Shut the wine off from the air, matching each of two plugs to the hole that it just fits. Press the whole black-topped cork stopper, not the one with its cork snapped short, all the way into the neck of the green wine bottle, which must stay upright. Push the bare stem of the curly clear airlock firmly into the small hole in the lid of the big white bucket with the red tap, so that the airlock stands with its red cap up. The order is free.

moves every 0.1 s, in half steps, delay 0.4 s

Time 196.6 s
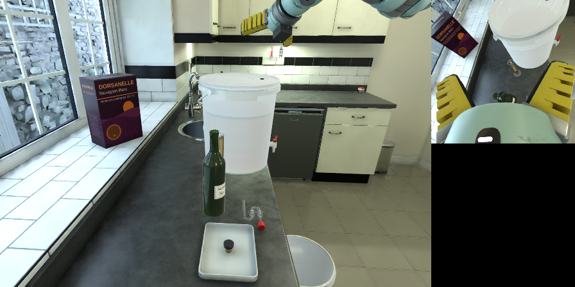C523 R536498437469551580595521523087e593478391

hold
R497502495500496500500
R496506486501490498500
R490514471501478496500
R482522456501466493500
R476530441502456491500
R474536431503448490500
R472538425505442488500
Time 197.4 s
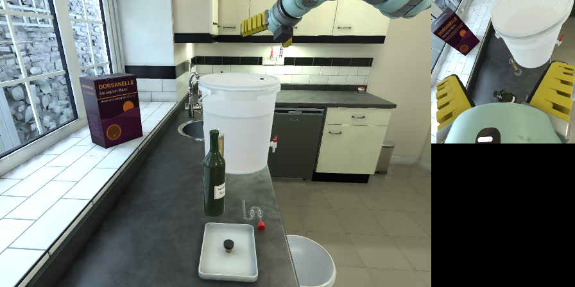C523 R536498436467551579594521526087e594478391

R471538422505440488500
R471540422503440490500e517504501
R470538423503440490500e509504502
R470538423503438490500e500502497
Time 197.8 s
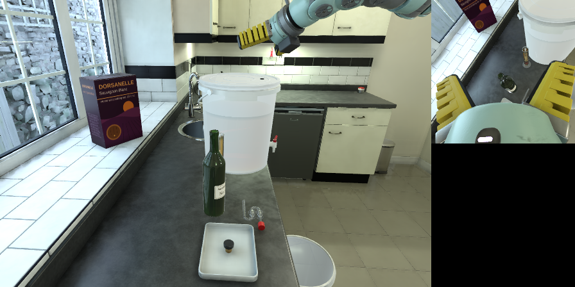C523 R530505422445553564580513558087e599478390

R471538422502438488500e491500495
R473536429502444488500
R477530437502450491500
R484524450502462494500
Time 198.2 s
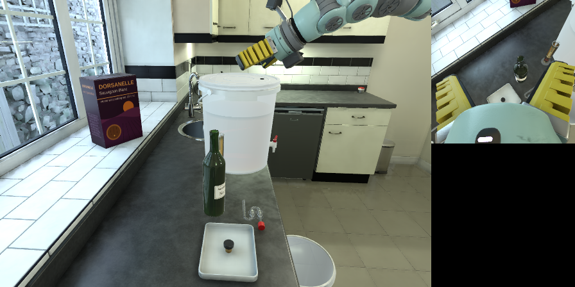C523 R524513408429557542554505584087e602479389

R490518468501474496500
R494508482500484497500
R498502493
hold
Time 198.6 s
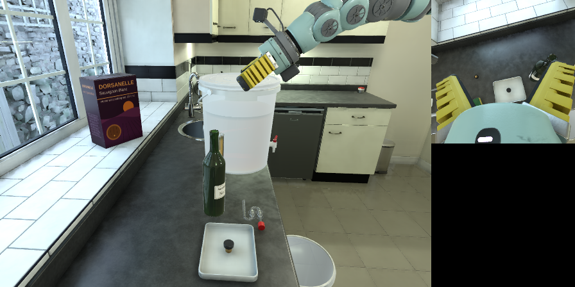C523 R518521391423563510513500599087e599480389

hold
hold
R499502502
R500508500e499508502
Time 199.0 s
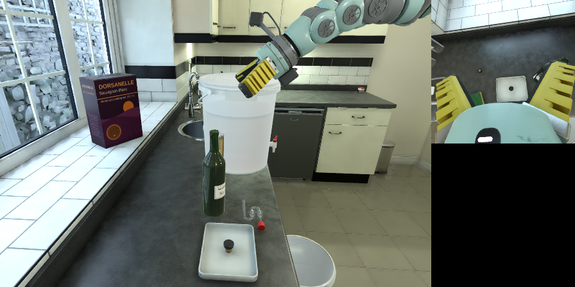C523 R517523388423564503503500600087e597481390

R500514500e500516500
R500522500e500524500
R500528500e500530500
R500534500e500534500
R500542500e500540500
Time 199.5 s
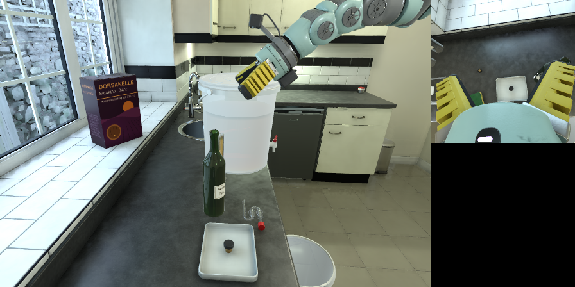C523 R517523388423564503503500600087e597482390

R500548500e499544502
R500550500e499544502
R500546500e499542502
R500542500e500540500
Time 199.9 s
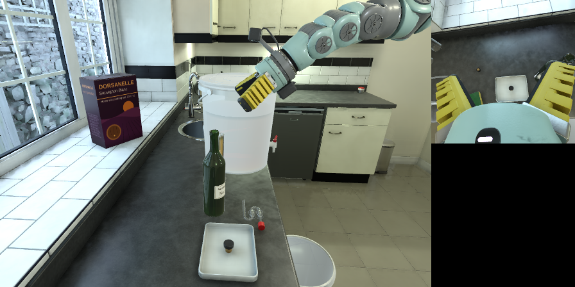C523 R517531388423564503503500600087e597488390

R500540500e500540500
R500540500e500540500
R501538498e500540500
R501540498e500540500
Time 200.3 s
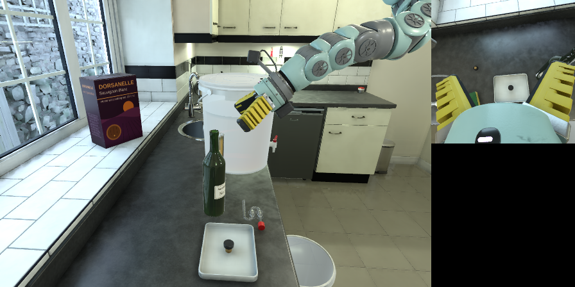C523 R517541388423564503503500600087e597498391

R500538500e500540500
R499540502e500542500
R498544499e500544500
R500542500e500542500
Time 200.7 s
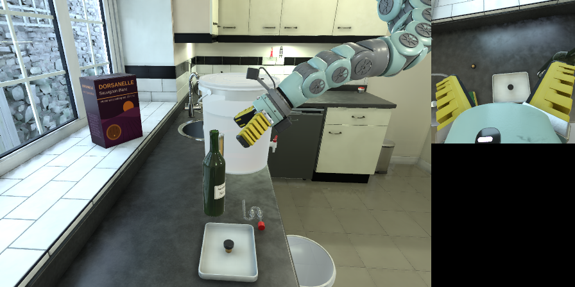C523 R517550388423564503503500600087e597506391

R500538500e500540500
R500538500e501540498
R500544500e500542500
R500544500e500542500
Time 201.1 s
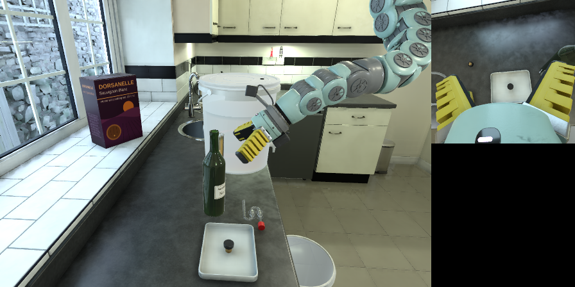C523 R517559388423564503503500600087e597516391

R500544500e500542500
R500542500e500542500
R500540500e500540500
R500538500e500540500
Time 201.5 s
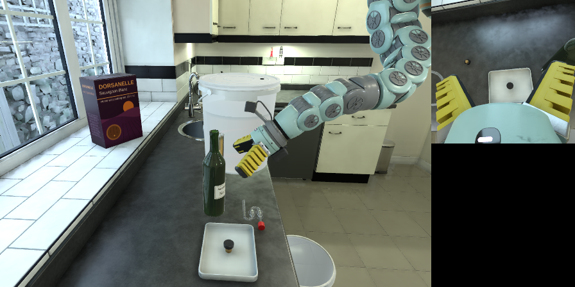C523 R517568388423564503503500600087e597525391

R500540500e500540500
R500540500e500540500
R500538500e500540500
R500540500e500540500
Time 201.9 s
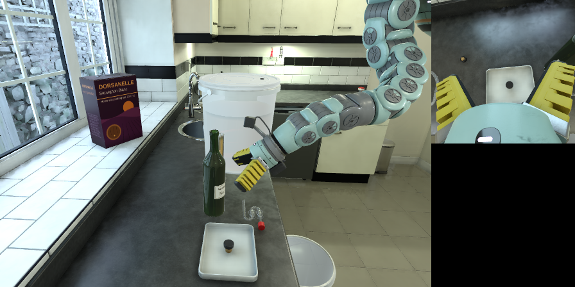C523 R517577388423564503503500600087e597534391

R500542500e500540500
R500538500e500540500
R500540500e500540500
R500540500e500540500
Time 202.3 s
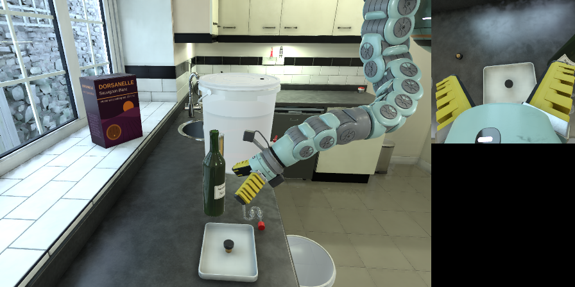C523 R517584388423564503503500600087e597542391

R500540500e500540500
R501540498e500540500
R500538500e500538500
R500538500e500538500
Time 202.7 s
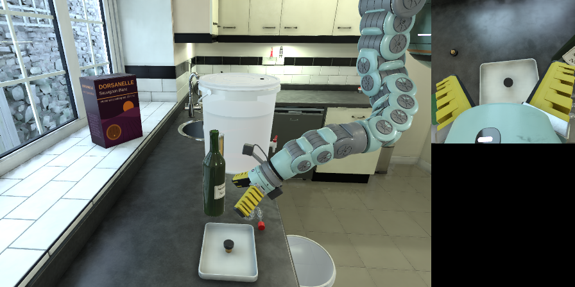C523 R517594388423564503503500600087e597551391

R500538500e500540500
R500536500e501540498
R500532500e501538498
R500526500e501532498
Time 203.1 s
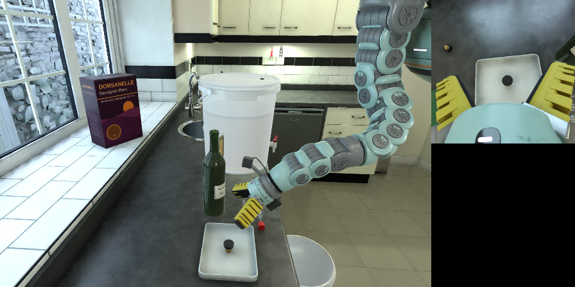C523 R517603388423564503503500600087e597559391

R500520500e501522498
R500512500e500514500
R499506502
hold
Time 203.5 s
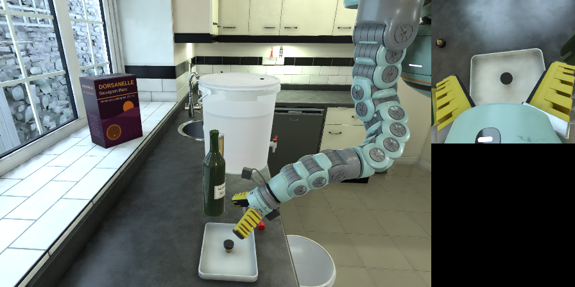C523 R517610388423564503503500600087e597568391

hold
hold
hold
hold
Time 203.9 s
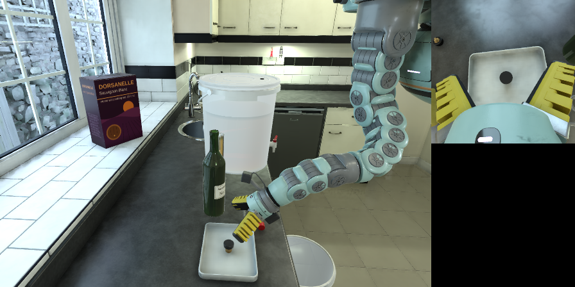C523 R517612388423564503503500600087e597571391

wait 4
R496508499500500500461
R493520499
R488532498
R487544497
R486552499
R488558498
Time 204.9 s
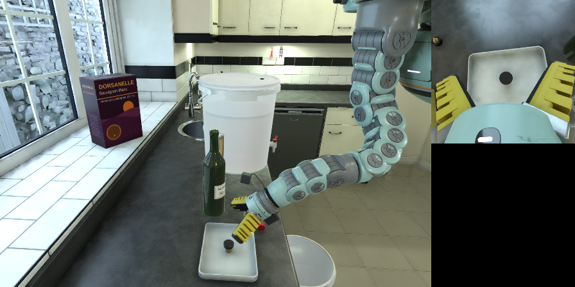C523 R516613388423564503503500600087e597572391

R493548499
R497536500
R500524500498500499500
R501514498
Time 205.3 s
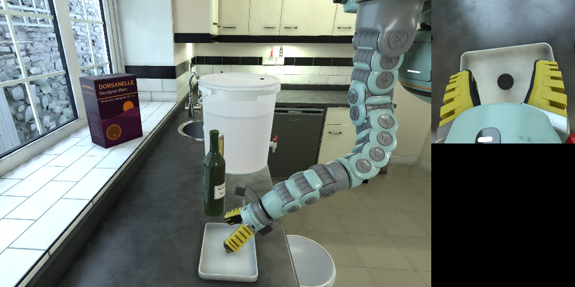C523 R513622387423564503504499600070e592575392

R501508498
R501504498
hold
hold
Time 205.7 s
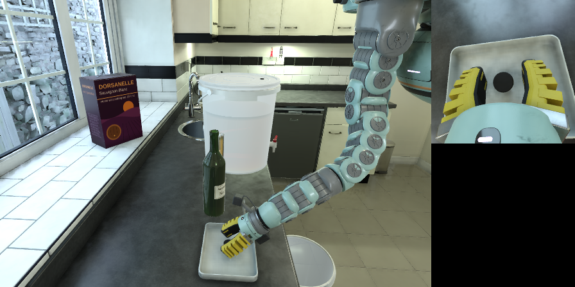C523 R512629388423564503504500600049e588579395

R500500500500500500469
hold
hold
hold
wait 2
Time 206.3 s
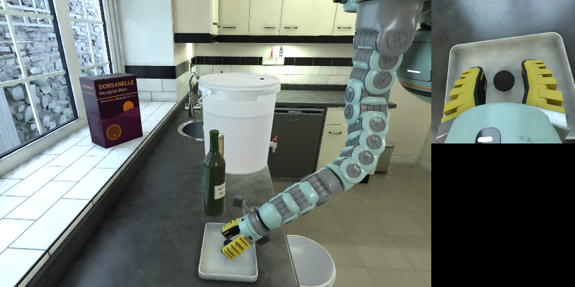C523 R512630387423564503503500600049e588579396

hold
hold
hold
hold
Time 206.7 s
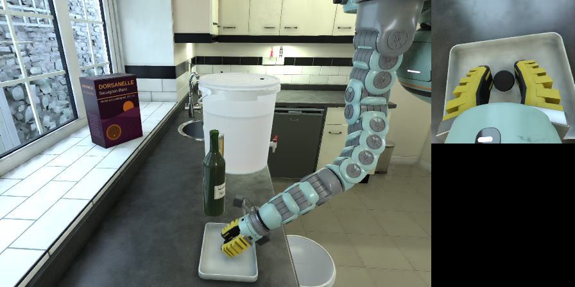C523 R512630387423564502503500600029e588579396

R500490500
R499476502500502500490
R495456506502504501500
R493438512503508500500
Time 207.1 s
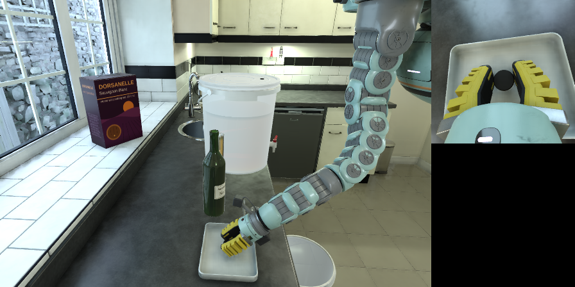C523 R512630387423564502503500600027e588579396

R487420523506514499500
R483408530506520499500
R485404537507524498494e489458478
R487404541507526498500
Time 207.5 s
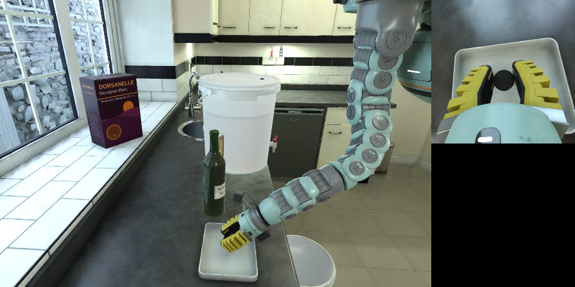C523 R512627387423564503504500600027e589576393

R488402542506526499500
R493402543504526501500
R500404544504526501500
R503404547503526500500e477464487
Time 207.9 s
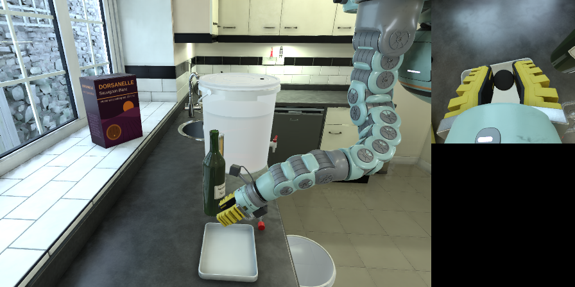C523 R509607394425565515517497598026e589567388

R505406551500528500500
R506408552499526502500
R508412556497524503500
R507416560495524503500
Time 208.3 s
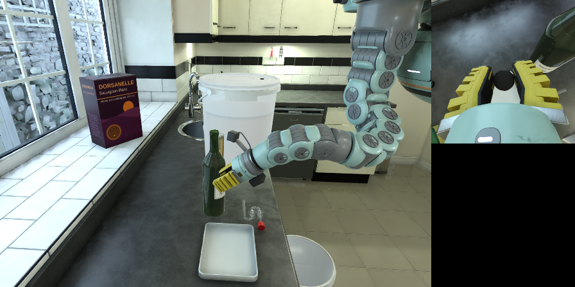C523 R508589402429564528532494594027e586558384

R508428556496520502500
R506440549497516503500
R505458535497512503500e471484507
R502472523497508503500
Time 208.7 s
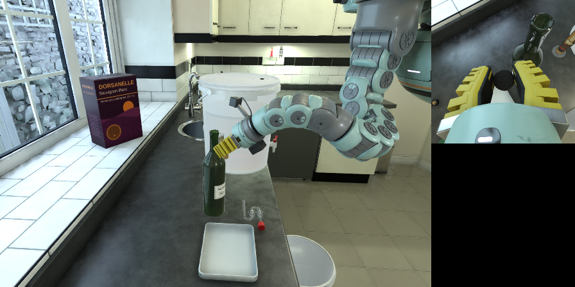C523 R510567415435564541551496586027e580549382

R501488511
R501496506500502500500
R502500501
hold
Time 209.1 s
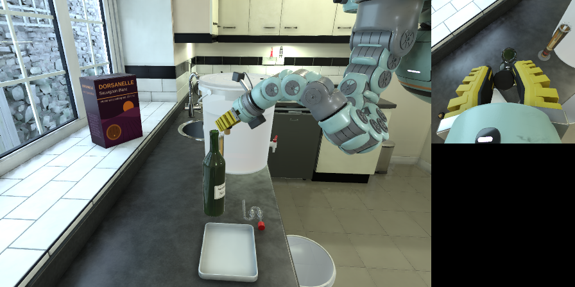C523 R511555424439564547560499580027e573543382

R500500500
R493500505
R484502513
R474504522
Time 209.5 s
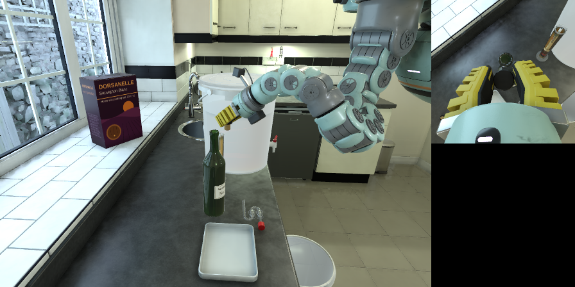C523 R512552426439564548562500579027e572542383

R466508529
R467510530
R472512524
R483510514
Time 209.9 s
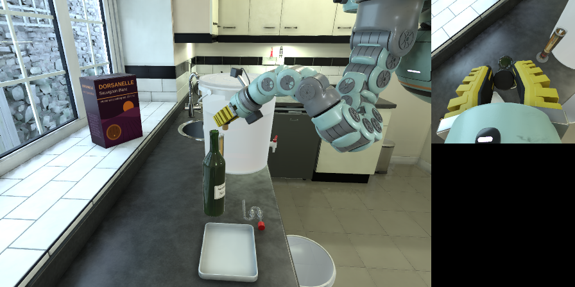C523 R509553428440564548562500578027e570542384

R491508508
hold
hold
hold
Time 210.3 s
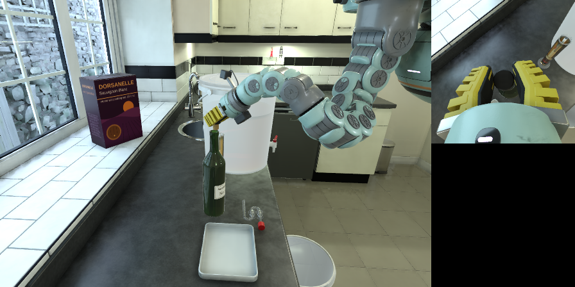C523 R503555434440564548562500578027e564542389

R500502500
R498508499500500497500
R498512499
R500510500
R502510501
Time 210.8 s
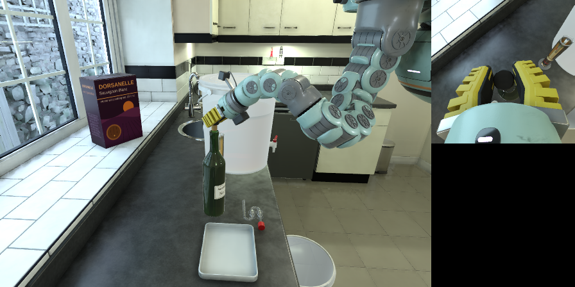C523 R502556434439564547562500578027e564542390

R500512500
R500512500
R500510500
R500508500
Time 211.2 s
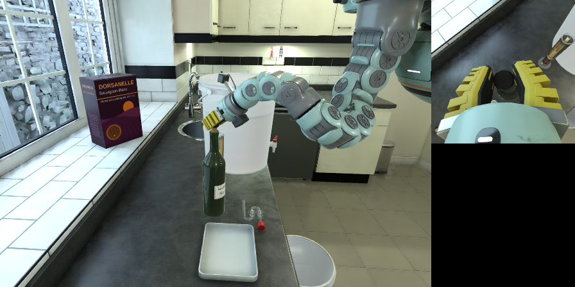C523 R502558434440565547562500578027e564543390

R500506500
R500506500
R500506500
hold
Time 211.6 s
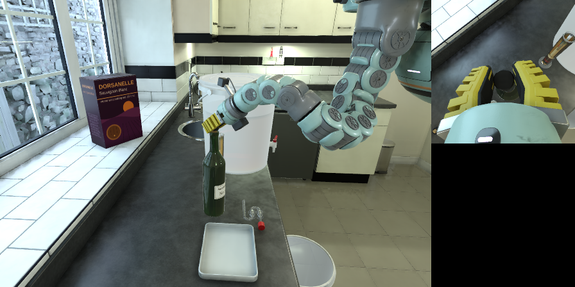C523 R502560434440565547562500578027e565545390

R501504498
R501506498
R500508500
R500510500
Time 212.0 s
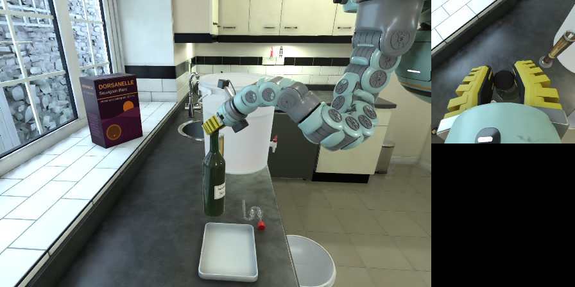C523 R502561434440565547562500578027e565545390

R501512498
R501512498500500500490
R501514498
R503502500
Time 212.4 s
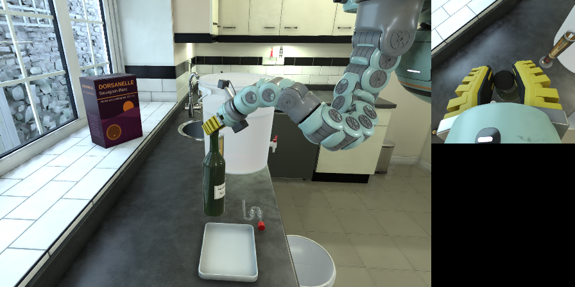C523 R502562434440564548562500578027e565545390

hold
R500502500
R500502500500500500495
hold
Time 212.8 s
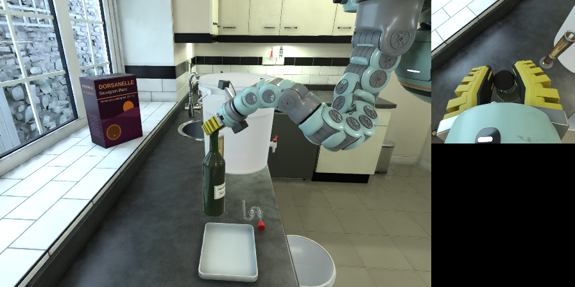C523 R502562435440564548562500578027e566546390

hold
R498502499501500498519
hold
R500500500500500500500
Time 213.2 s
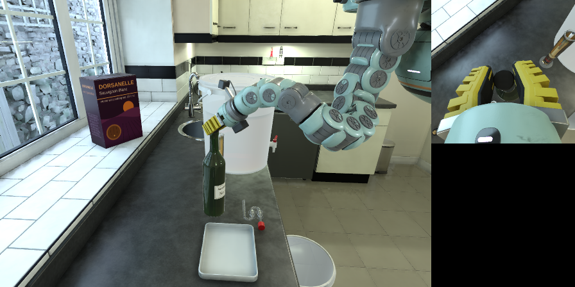C523 R502562435440564548562501578026e566545390

hold
hold
hold
R504494498500500500540
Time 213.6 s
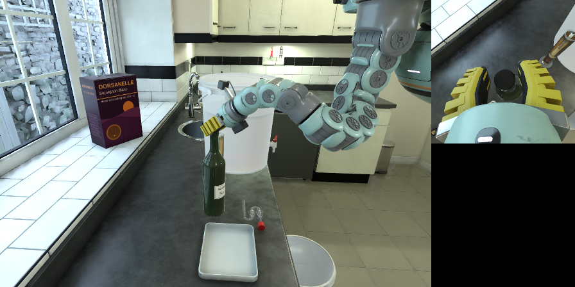C523 R502562434440564548562500578041e566546390

R511488493500500500540
R520480485500500500540
R529476477500502500540
R540488471498506499540
R547506469498512499540
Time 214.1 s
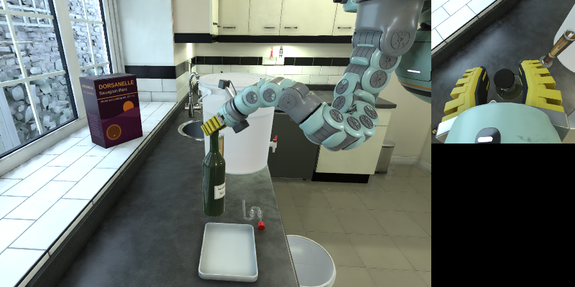C523 R503562434440564548562500578043e566545390

R547536474498522499535
R545562480498530496500
R541584488498536496500
R539594493497540497500
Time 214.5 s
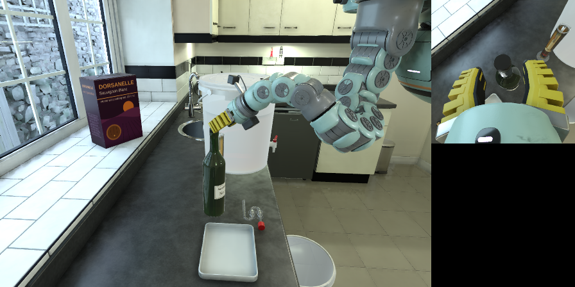C523 R509558430441565548563501577052e570543385

R537598497497542497500
R534598497496542499500
R535596495494542498500
R538598495494542498500
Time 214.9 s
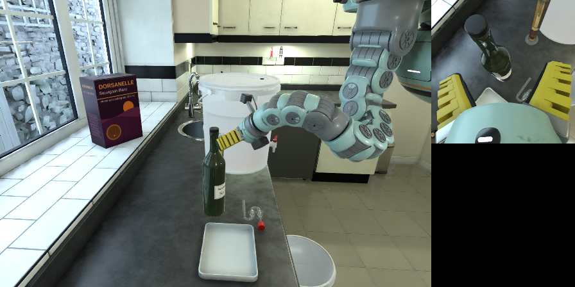C523 R519572425455566560580500560087e579552383

R534596494494542498500
R534594494494540498500
R529584496496536499500
R525570498496530499500
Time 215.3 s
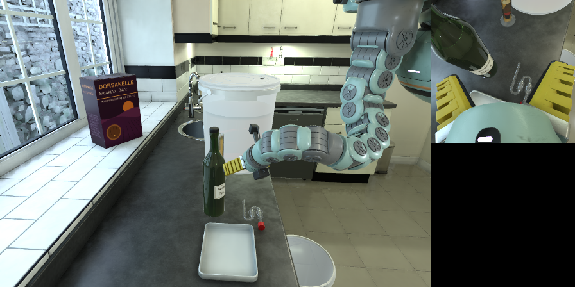C523 R527594424476568569595500532087e580562386

R517548498496522499500
R513530497497514500500
R507514498497506500500
hold
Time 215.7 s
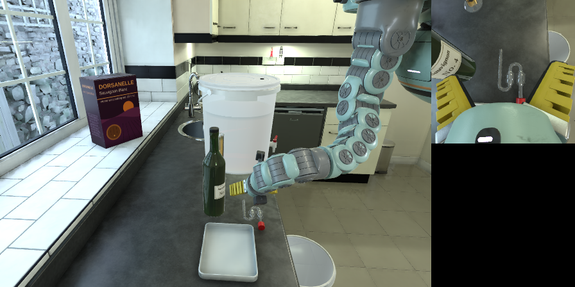C523 R534613423497569572600499505087e576568389

hold
hold
R499508504497502500500
R498518509
